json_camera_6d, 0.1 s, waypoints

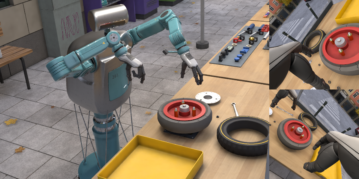R 6 -47 1797, 7 89 44, 84 18 -50, 32, tips 16 15 125, 15 79 126, 6 44 74. L 285 -52 1918, 8 90 44, -62 -30 73, 96, tips 15 12 123, 21 -105 124, 4 -106 126. Base. Camera 1020, -8 -90 -44
{"right": {"position": [0.006, -0.047, 1.797], "rotation": [0.531, -0.413, 0.740, 0.844, 0.181, -0.505], "gripper": 0.032, "thumb": [0.016, 0.015, 0.125], "index": [0.015, 0.079, 0.126], "middle": [0.006, 0.044, 0.074]}, "left": {"position": [0.285, -0.052, 1.918], "rotation": [-0.784, 0.326, -0.529, -0.616, -0.300, 0.728], "gripper": 0.096, "thumb": [0.015, 0.012, 0.123], "index": [0.021, -0.105, 0.124], "middle": [0.004, -0.106, 0.126]}, "base": [0.000, 0.000, 0.000]}

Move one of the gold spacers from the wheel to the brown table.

{"right": {"position": [0.006, -0.047, 1.797], "rotation": [0.531, -0.413, 0.740, 0.844, 0.180, -0.505], "gripper": 0.032, "thumb": [0.016, 0.015, 0.125], "index": [0.015, 0.079, 0.126], "middle": [0.006, 0.043, 0.074]}, "left": {"position": [0.285, -0.052, 1.918], "rotation": [-0.784, 0.326, -0.529, -0.616, -0.300, 0.728], "gripper": 0.096, "thumb": [0.015, 0.012, 0.123], "index": [0.021, -0.106, 0.124], "middle": [0.004, -0.107, 0.126]}, "base": [0.046, -0.063, -0.017]}
